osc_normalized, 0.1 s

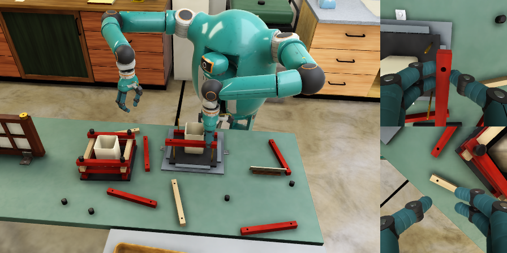R 431 -251 172, 3 -1 -100, 98 -19 3, 29, tips 0 -24 145, 12 22 146, -12 23 146. L 439 128 157, 0 0 -100, 90 44 0, 12, tips 0 14 144, 12 -15 146, -12 -15 146. Base. Camera 1187 490 945, -65 -39 -65, -52 85 1

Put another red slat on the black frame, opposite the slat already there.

[0.000, 0.000, 0.000, 0.000, 0.000, 0.000, 0.53, 0.000, 0.000, 0.000, 0.000, 0.000, 0.000, 0.000, 0.000, 0.000, 0.000, 0.000, 0.000, 0.000, 0.000, 0.000, 1.00, 0.000, 0.002, 0.008, 0.000, 0.000, 0.000, 0.000, 0.000, 0.000, 0.000, 0.000, 0.000]
